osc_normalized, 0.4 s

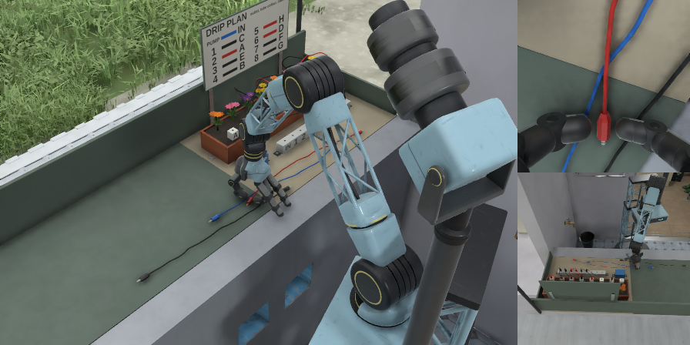R 607 -294 924, 0 11 -99, -100 -2 0, 23, tips 0 -24 158, 30 124 157, 0 22 160, -30 125 157. Camera -88 957 2276, 36 -67 -65, -88 -47 0

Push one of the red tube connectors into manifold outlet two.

[0.003, 0.004, -0.045, 0.000, 0.000, 0.000, 0.70, 0.000, 0.000, 0.000, 0.000, 0.000, 0.000, 0.000, -0.009, 0.000, 0.000, 0.000, 0.000]
